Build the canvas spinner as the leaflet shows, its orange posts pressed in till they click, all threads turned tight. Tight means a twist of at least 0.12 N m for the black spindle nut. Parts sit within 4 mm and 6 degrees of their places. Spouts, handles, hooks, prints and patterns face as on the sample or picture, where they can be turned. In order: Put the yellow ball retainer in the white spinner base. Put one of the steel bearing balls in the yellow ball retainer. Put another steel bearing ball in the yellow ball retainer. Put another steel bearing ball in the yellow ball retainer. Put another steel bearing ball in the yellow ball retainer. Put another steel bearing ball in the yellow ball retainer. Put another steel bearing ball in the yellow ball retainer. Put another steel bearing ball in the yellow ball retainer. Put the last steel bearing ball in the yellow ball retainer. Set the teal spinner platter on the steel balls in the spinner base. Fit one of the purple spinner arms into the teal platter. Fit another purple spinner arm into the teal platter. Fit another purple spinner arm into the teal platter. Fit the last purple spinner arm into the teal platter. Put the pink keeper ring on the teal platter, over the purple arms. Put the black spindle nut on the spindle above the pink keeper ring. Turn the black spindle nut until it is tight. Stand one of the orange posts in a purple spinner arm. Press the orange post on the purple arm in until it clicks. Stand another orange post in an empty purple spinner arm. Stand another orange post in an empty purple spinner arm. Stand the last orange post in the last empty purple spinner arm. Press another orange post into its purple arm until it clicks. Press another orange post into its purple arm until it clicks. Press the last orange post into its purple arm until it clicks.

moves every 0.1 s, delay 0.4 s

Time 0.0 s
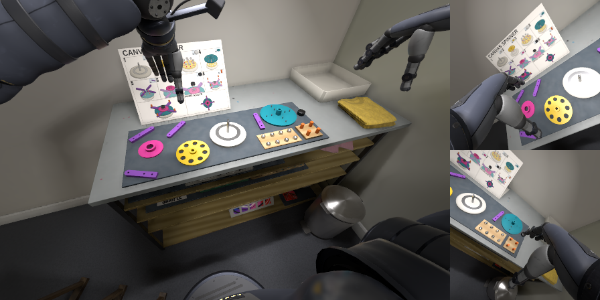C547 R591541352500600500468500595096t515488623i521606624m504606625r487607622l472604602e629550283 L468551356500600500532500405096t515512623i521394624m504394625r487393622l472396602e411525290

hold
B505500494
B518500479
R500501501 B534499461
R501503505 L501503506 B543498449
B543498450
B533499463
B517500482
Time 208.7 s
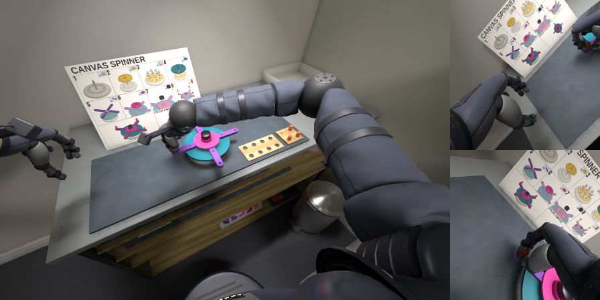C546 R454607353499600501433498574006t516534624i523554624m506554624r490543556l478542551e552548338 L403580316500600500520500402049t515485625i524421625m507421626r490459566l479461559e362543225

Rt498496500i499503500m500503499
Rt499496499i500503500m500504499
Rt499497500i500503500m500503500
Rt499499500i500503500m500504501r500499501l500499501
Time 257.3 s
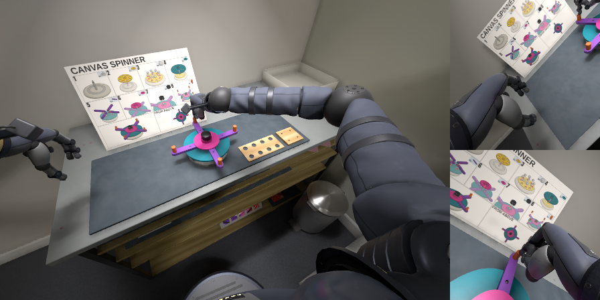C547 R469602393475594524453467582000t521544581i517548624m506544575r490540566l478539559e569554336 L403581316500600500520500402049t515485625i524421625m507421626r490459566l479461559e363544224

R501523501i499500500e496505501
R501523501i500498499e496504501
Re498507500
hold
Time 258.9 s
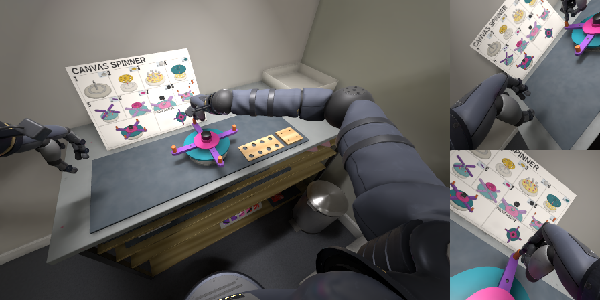C546 R469602394472593524448465577000t521544581i517549625m506544575r490540566l478539559e570554337 L407581320500600500508500400027t515475625i524432625m506433626r490459566l479461559e363543230

R502508501498492498500 L523505520500517500500l500500501e507500524
R502506501499491498500e496486500 L523506519500517500500t499507502i501497501r500500502e507499523
R502505500499491498500 L523505519500517500500e508500523
R502503500499492499500 L523505519500517500500
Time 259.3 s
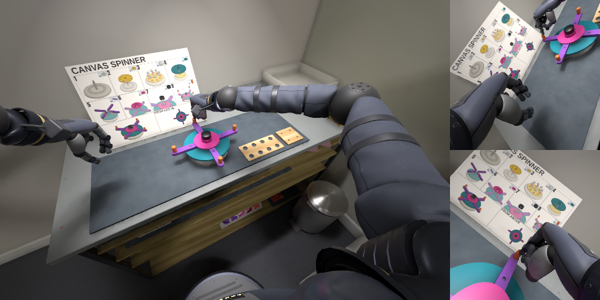C546 R469602394470593519438465570000t521544581i517548625m506544575r490540566l478539559e571550336 L419584328501600500479500402012t516465622i523437624m506439623r490460564l479461558e366544242

R501501500499492499500i501495498 L523506519501517500500
R501499501499492499500i501496499e499499500 L523506519501516500500
R500496501500492499500 L522506518500515500500
R500492500500492500500 L522506516500513500500
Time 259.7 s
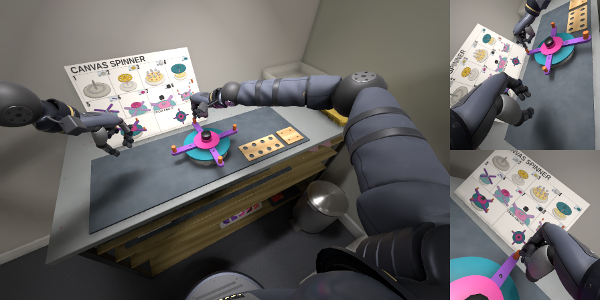C547 R469601394469594516430466563000t521544581i518545624m506544575r490540566l478539559e571545336 L427585335500600500458500409022t515472624i524435625m506434625r490460566l479461559e368543250

R501490501500493500500i499502501e502508500 L522507515500510499500
R502489503500494500500i499504502 L522508514500507499500
R500492502i499505502 L521509512501504500500
Ri500502501 L520509511501502500500e513499516
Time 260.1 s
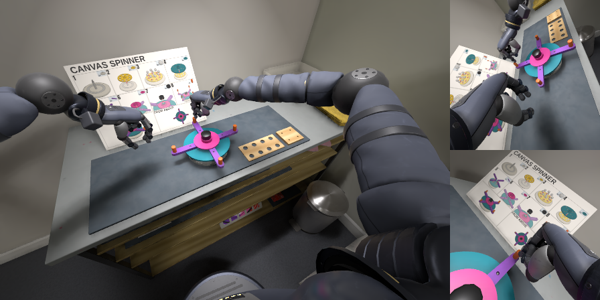C547 R469600393468594511423467554000t521543581i518543623m506544575r490540566l478539559e570545335 L437588343500600500437500423023t515472624i524435625m506434625r490460566l479461559e374546262

Ri500502501 L519510510e512500514
L517510510
L512513506
L506514503
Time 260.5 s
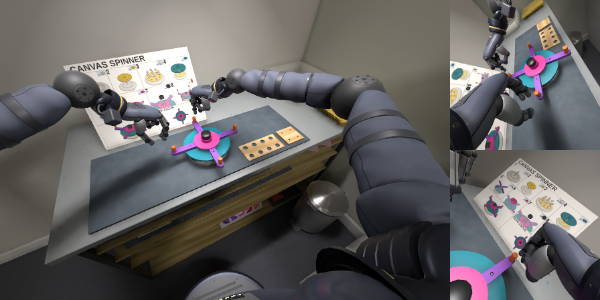C547 R470596394467594508418467548000t521544581i518546624m506544575r490540566l478539559e571547335 L447591349500600500428500430023t515472624i524435625m506434625r490460566l479461559e380548271

L502509501
hold
hold
hold
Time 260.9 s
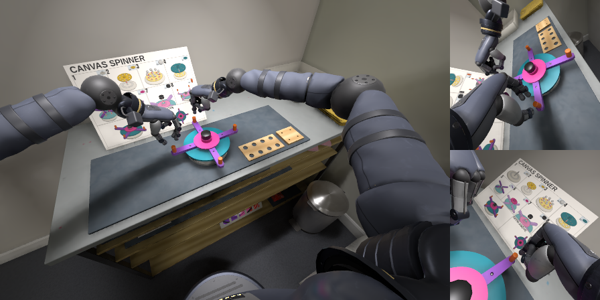C547 R470596394467594508418467548000t521544581i518548625m506544575r490540566l478539559e571547335 L454595353501600500428500431023t515472624i524435625m506434625r490460566l479461559e385549276

L500503497
L500506495
L500510496
L500511498
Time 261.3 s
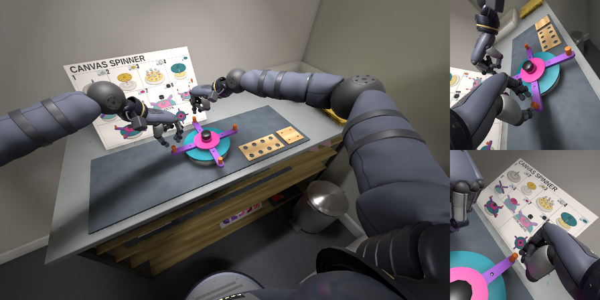C547 R470596394467594509418467548000t521544581i518548625m506544575r490540566l478539559e571547335 L455598354501600500428501431023t515472624i524435625m506434625r490460566l479461559e385550277

L501511499
L500509500
L500506500
hold
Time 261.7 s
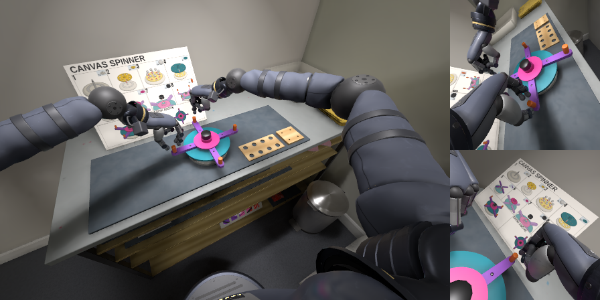C547 R470596394467594509418467548000t521544581i518548625m506544575r490540566l478539559e571547336 L455601352501600500428501431023t515472624i524435625m506434625r490460566l479461559e385551276

hold
Lt500496500i500504500m500503500
Lt500495500i500505500m500504500
Li500505500m500504500
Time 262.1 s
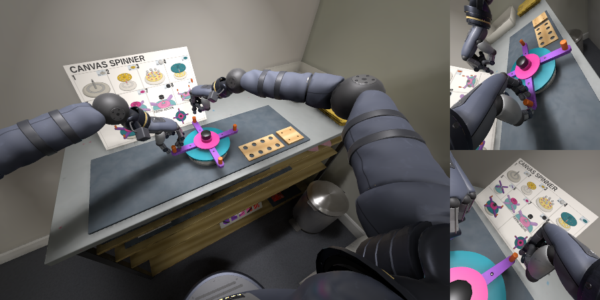C547 R470596394467594508418467548000t521544581i518548625m506544575r490540566l478539559e571547335 L455604352501600500428501431023t515472624i524435625m506434625r490460566l479461559e385553276

Lt500496500i500505500m500504500
Lt500496500i500505500m500504500
Li500506500m500504500
Lt500498500i500506500m500504500
Lt500498499i499502499m500501500
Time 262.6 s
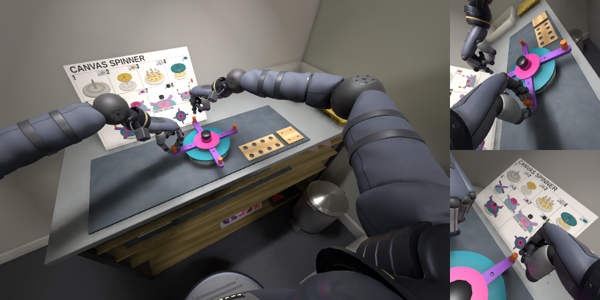C547 R470596394467594508418467548000t521544581i518548625m506544575r490540566l478539559e571547335 L455604352501600500428501431014t515468624i524439625m506438625r490460566l479461559e385553276

Lt501491497i498504498m500503498r500500499l500500499
Lt501484494i498506497m499505497r500500497l501500497
Lt502482494i498508497m499507497
L500500501r500500497
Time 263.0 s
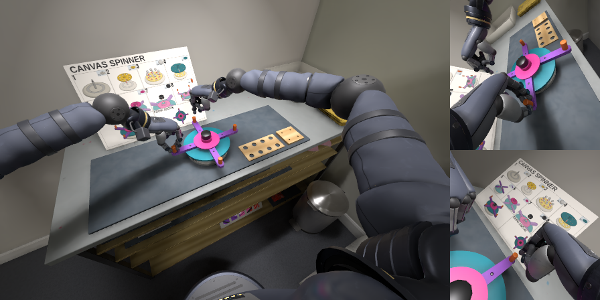C547 R470596394467594509418467548000t521544581i518548625m506544575r490540566l478539559e571547335 L455604352501600500428501431008t515466625i525444626m507441625r490460566l479461559e385553276

L499501502t502485495m500507497r500500497l501499497
L499503502
L500506501r500500497
L500507500r499500497l500500498
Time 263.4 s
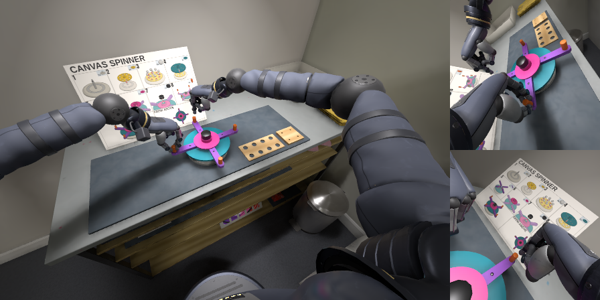C547 R470596394467594508418467548000t521544581i518548625m506544575r490540566l478539559e571547335 L455604352501600500428501431006t515464624i524444625m506442625r491460563l479461557e385553276

R500500500 L500508500
L500508500
Lr500499498l500499498
hold
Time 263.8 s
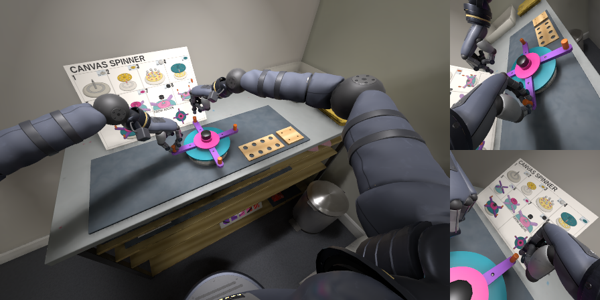C547 R470596394467594509418467548000t521544581i518548625m506544575r490540566l478539559e571547336 L455605353501600501428501431006t515464624i524444625m506442624r491460560l480460554e385554276

hold
R498505502498499496500
R496510503496499493500 Lm500506498r500498499l500499499
R496511503496500493500
R498511503497500496500
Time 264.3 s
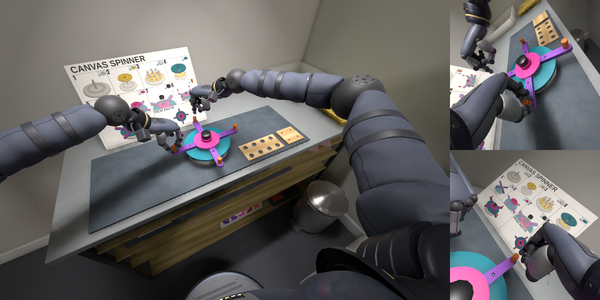C546 R470596394467594509418467548000t521544581i518548625m506544575r490540566l478539559e571547336 L455605354501600501428501431005t515464624i523445625m506442624r490459557l479459551e385554277

R500510502498500498500
R500510501
R500512501
R500515501i499500500
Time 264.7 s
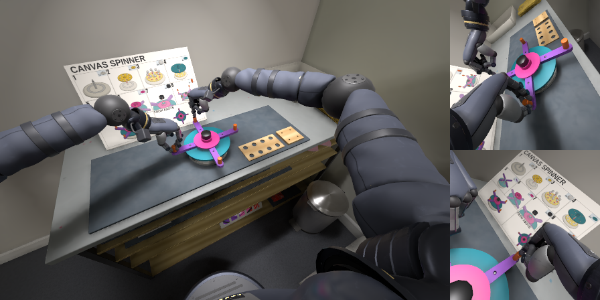C547 R469599395475597504416476548000t521544581i518548625m506544575r490540566l478539559e566547337 L455605353501600501428502431006t515464624i523445625m506442624r490458556l478458551e385554277

R501519501
R502522501
R502524501i500499500
R502527501
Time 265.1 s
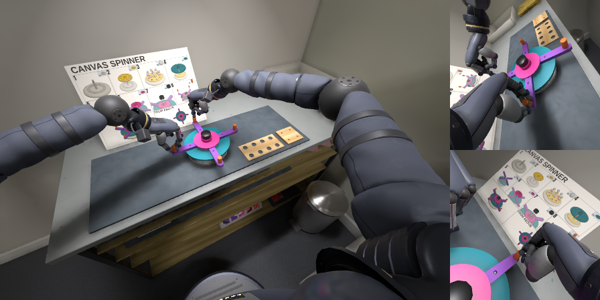C546 R468601395475597504416476549000t521544581i517548625m506544575r490540566l478539559e565549338 L454605354501600501428502431005t515464624i523445625m506442624r490457556l478458550e385554277

hold
R503527501
Ri500498499
hold
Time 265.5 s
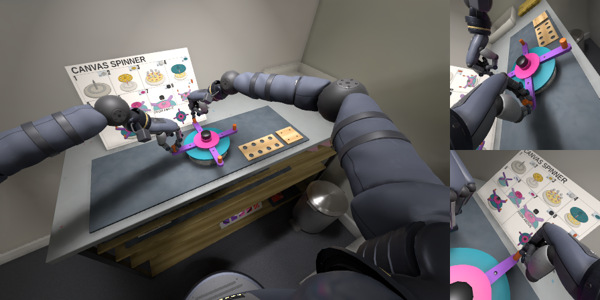C546 R468601396473596504416474548000t521544581i517549625m506544575r490540566l478539559e565550338 L454605354501600501428502431005t515464624i523445625m506442625r490457556l478458550e385555278

hold
R503529501i500497499 L499511502
R504531500i500496499 L499512502
R505532500i500497499e499506500
R505533500e499506500
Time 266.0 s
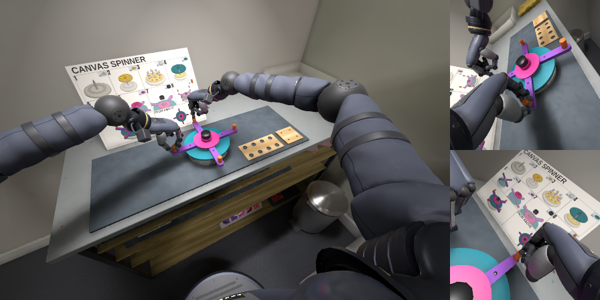C546 R467601396473596505417474548000t521544581i517549625m506544575r490540566l478539559e565551338 L454605354501600502428502431005t515464624i523445625m506442625r490457556l478458550e385555278

R504533501i500497499e498507500 L499512503
Ri500498500
hold
hold
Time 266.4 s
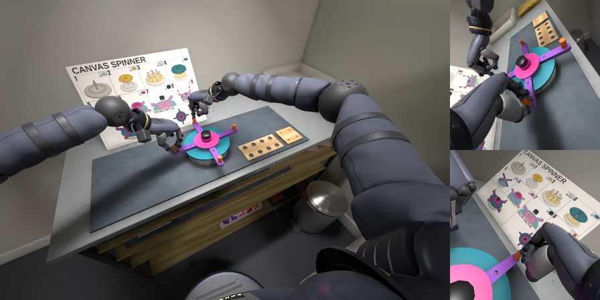C546 R468602396472596505417473548000t521544581i517549625m506544575r490540566l478539559e565551339 L454605354501600502428502431005t515464624i523445625m506442625r490457556l478458550e385555278

Ri501495498
R503531502
R503526501
R503521501i501491497
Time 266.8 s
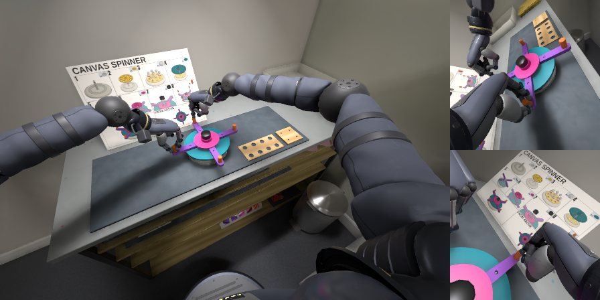C546 R468602396472596505417473548000t521544581i517551625m506544575r490540566l478539559e565550339 L454605354501600502428502431005t515464624i523445625m506442625r490457556l478458550e385555278

R503516501i501490496
R503511501i501491497
R503507501i501493498
R502504501i501494498
R501502501
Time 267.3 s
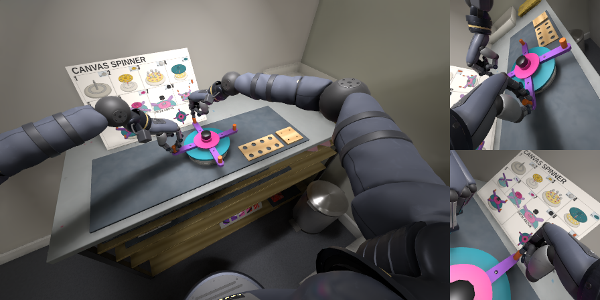C546 R468601396473596505416474548000t521544581i517550625m506544575r490540566l478539559e565549338 L455605354501600502428502431005t515464624i523445625m506442625r490457556l478458550e385555278

R501500501i500496499
R501498501i500497499
R500497501
Ri500501500
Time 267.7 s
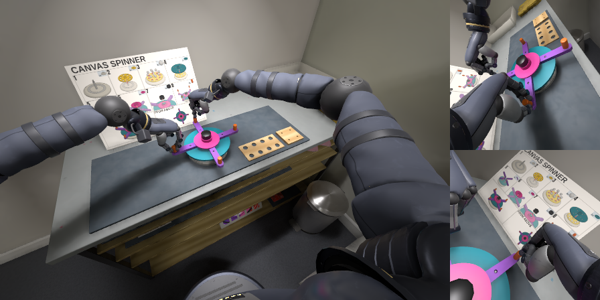C546 R469600395475597503416477549000t521544581i518546624m506544575r490540566l478539559e566548337 L455605354501600501428502431005t515464624i523445625m506442624r490457556l478458550e385555277

Ri500502501
hold
hold
Ri499502501
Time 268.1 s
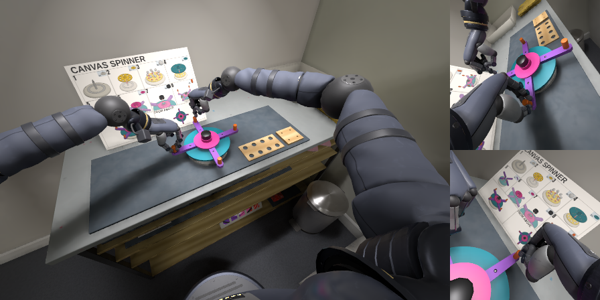C546 R469599395476597503416478549000t521544581i518544623m506544575r490540566l478539559e566548337 L454605354501600501428502431005t515464624i523445625m506442624r490457556l478458550e385555277

Ri499502501
R500503503
hold
hold
hold
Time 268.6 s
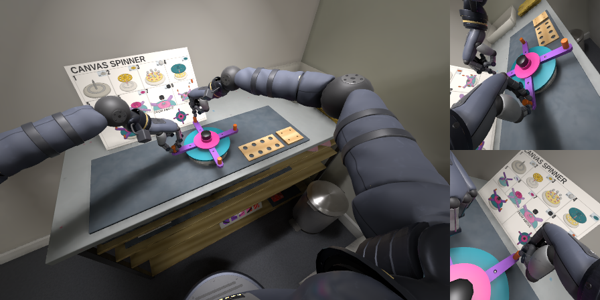C546 R469599394476597503415478549000t521544581i517546624m506544575r490540566l478539559e566548337 L454605354501600501428502431005t515464624i523445625m506442624r490457556l478458550e385555277

R499505501
R499509501
R501511502
R503512501
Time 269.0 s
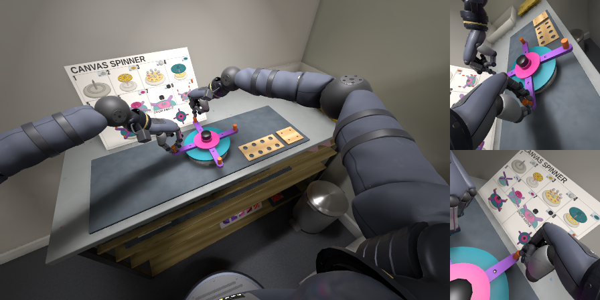C546 R469600395476597503415478549000t521544581i517547624m506544575r490540566l478539559e565548337 L454605354501600501428502431005t515464624i523445625m506442624r490457556l478458550e385555277

R503516501i500502501
R503519501e500504500 Le501503501
R504523501
R504527501
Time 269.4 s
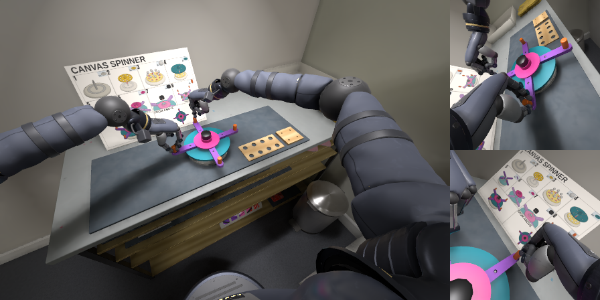C546 R469601395475597503416477549000t521544581i517547624m506544575r490540566l478539559e565549338 L454605354501600501428502431005t515464624i523445625m506442624r490457556l478458550e385555277

R504530501
R505533502
hold
Ri499498499
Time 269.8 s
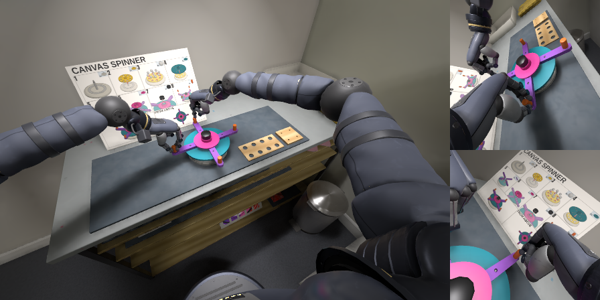C546 R469601396473596505416475548000t521544581i517550625m506544575r490540566l478539559e566549338 L454605354501600502428502431005t515464624i523445625m506442625r490457556l478458550e385555278

Li499506498m499508497
Ri500497499
Ri500497499
R504533502
R504532502i500497499
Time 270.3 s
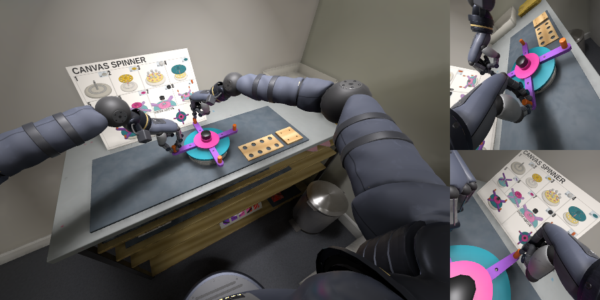C546 R469602396472596505417473548000t521544581i517550625m506544575r490540566l478539559e566551339 L454605355501600502428502431005t515464624i523445625m506442625r490457556l478458550e385555278

R503527502498502495500
R503521502498504495500i500496499
R501515503498505496500
R500509503498505496500
R499503502498505497500i500499500
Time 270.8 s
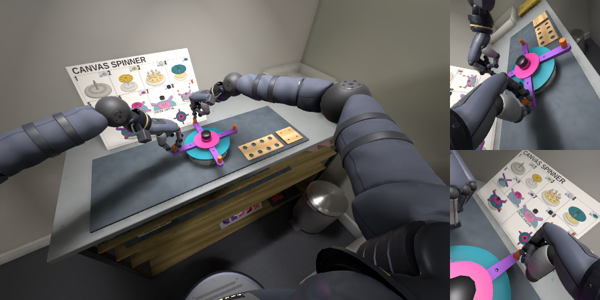C546 R469602396472596505417473549000t521544581i517549625m506544575r490540566l478539559e566550339 L454605354501600502428502431005t514463623i524445625m505442625r490457556l478458550e385555278

R499498502499505498500i500499500e496483499
R499488501499505499500
R501478497500506499500i500501500
R508478485500507500500
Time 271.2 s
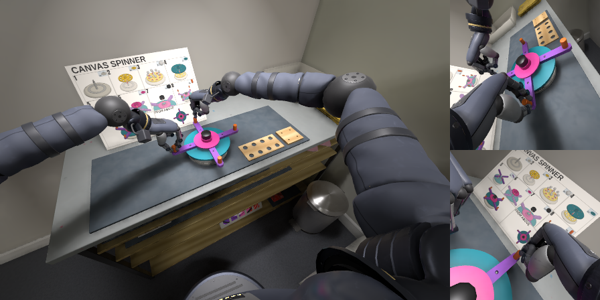C546 R469601395475597506420475554000t521544581i517546624m506544575r490540566l478539559e566546337 L454605354501600501428502431005t514463623i524445625m505442624r490457556l478458550e385555277

R515484472500507500500e519464488
R519493462499506500500
R521499458499506500500
R522502456499506500500
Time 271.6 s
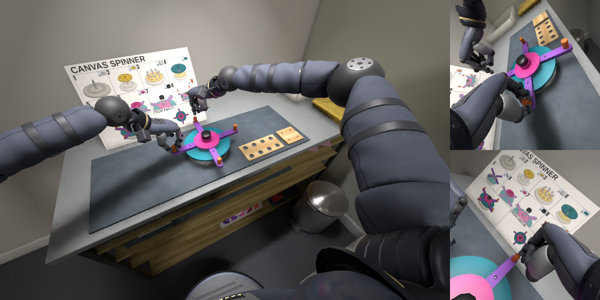C547 R469596394477597507424477561000t521544581i518545624m506544575r490540566l478539559e566538336 L454606353501600501428502431005t514464624i524445625m505442624r490457556l478458550e385555277

R522502456499506500500
R522502456499506500500e530505488
R522502456499505500500e527504487
R522502456499505500500
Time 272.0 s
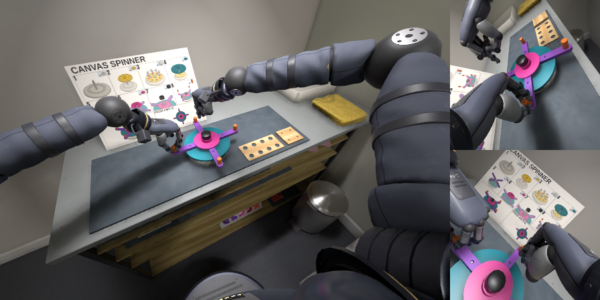C546 R477591379477597509430477568000t521543581i518545623m506544575r490540566l478539559e577526331 L454606354501600501428502431005t514464624i524445625m505442624r490457556l478458550e385555277

R521503458499506499500
R519508462499505499500
R516514468499504499500e512509495
R510518481e505509499
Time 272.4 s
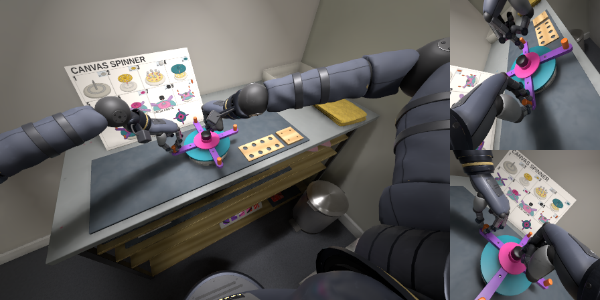C546 R488591357478597511437477574000t521543581i518545623m506544575r490540566l478539559e593529324 L454606354501600501428502431005t514464624i524445625m505442624r490457556l478458550e385555277

R504517494500501500500e500509502
R500512500
hold
hold
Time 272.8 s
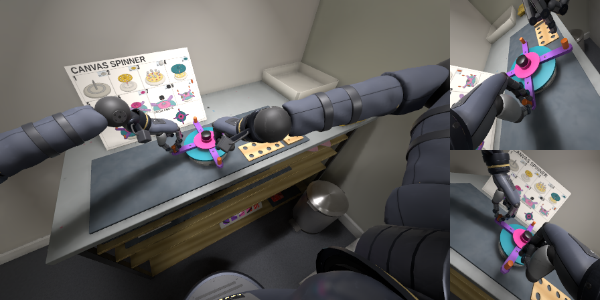C546 R495594342479597513441477578000t521543581i518545623m506544575r490540566l478539559e598532321 L454606354501600501428502431005t514464624i524445625m505442624r490457556l478458550e385555277

hold
hold
R500504502
R500508501
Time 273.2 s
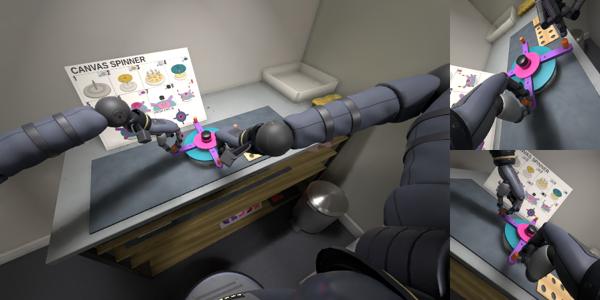C546 R496599340479597513442477578000t521543581i518545623m506544575r490540566l478539559e598535322 L454606354501600501428502431005t514464624i524445625m505442624r490457556l478458550e385555277

R501509501
R501508501
R501509500
R502511500
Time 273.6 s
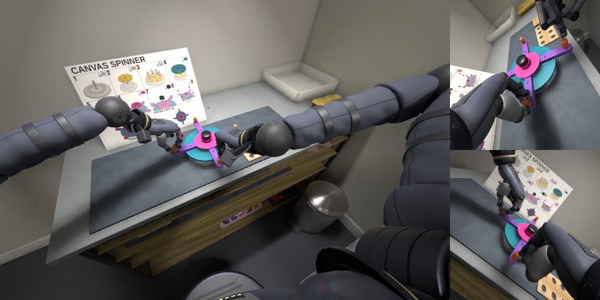C546 R496600340479597513442477578000t521543581i518545623m506544575r490540566l478539559e598535322 L454606354501600501428502431005t514464624i524445625m505442624r490457556l478458550e385555277

R502513500i499503501
R502516500i499504501
R503518500
R503520500i499504502
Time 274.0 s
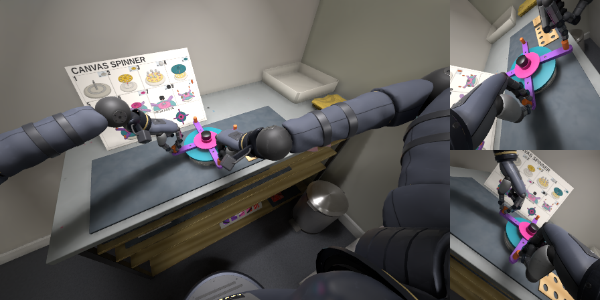C546 R496602340478597514442476578000t521543581i518545623m506544575r490540566l478539559e598537323 L454606354501600501428502431005t514464624i524445625m505442624r490457556l478458550e385555277

R502520501i499505502
Li498507497
hold
hold
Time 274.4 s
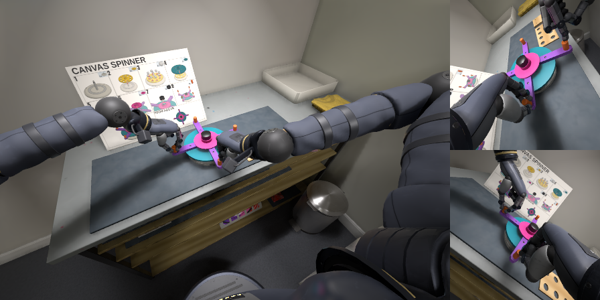C546 R497602340477596515442474577000t521543581i518546624m506544575r490540566l478539559e599539323 L454606354501600502428502431005t515464623i524445625m505442624r490457556l478458550e385555278

R500515503496503497500
R499509504496505497500
R498504505497506498500
R498499504498506499500e489493505
R498491504499506499500i499503501
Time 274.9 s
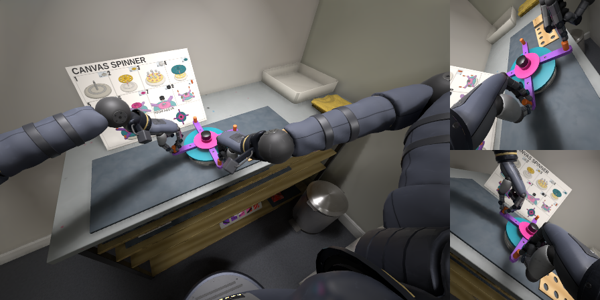C546 R497602340477596515443474578000t521544581i517548625m506544575r490540566l478539559e599539323 L454606354501600502428502431005t514464623i523445625m505442624r490457556l478458550e385555278

R499481504500506499500
R503472505500506499500i500499500 L500506500
R510469508499507499500i500498499 L500504500
R522477517497507498500e518488483 L500501500
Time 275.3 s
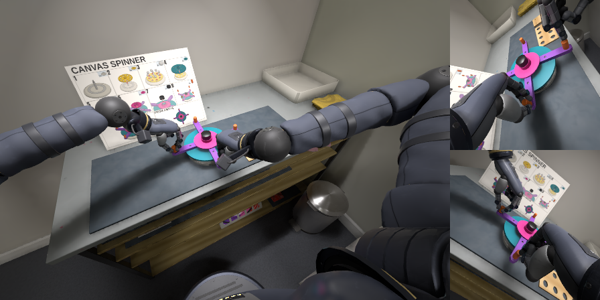C546 R496601339479597514448477582000t521544581i517548625m506544575r490540566l478539559e596537324 L455606354501600501428502431005t514464624i523446625m505442624r490457556l478458550e385555277

R534487525496507496500i500499500e527497478 L500499500
R541495529496507496500i500498500e530506476
R543499531496506496500e528510477 L500500500
R543500531496506495500i500499500e524511480
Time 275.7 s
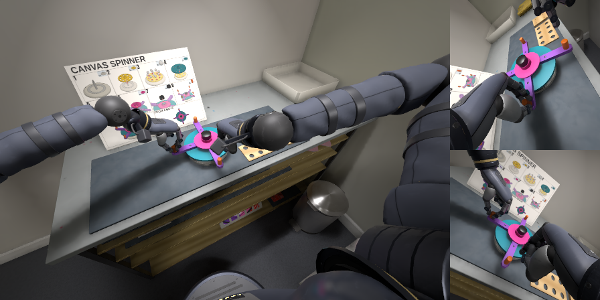C547 R498590341482597516456478587000t521544581i517549625m506544575r490540566l478539559e597531321 L455606353501600501428501431005t514464624i523445625m505442624r490457556l478458550e385554277

R543500531496506495500e520510482
R543500531495506496500e516509484
R543500531495506496500e513509487
R541500529496506496500e508506491
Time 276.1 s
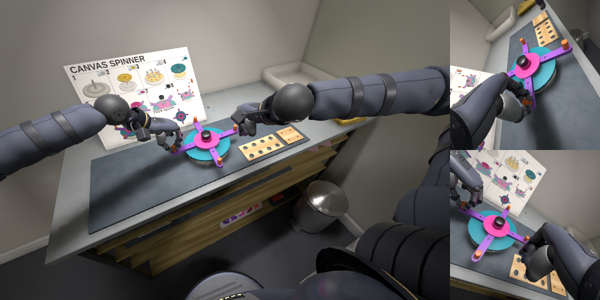C547 R517586354490599510465487593000t521544581i517546624m506544575r490540566l478539559e611533309 L454605353501600500428501431005t515464624i524445625m505442625r490457556l478458550e385554276

R538500527496505496500
R529499521497504497500
R519500514498503498500
R509500506
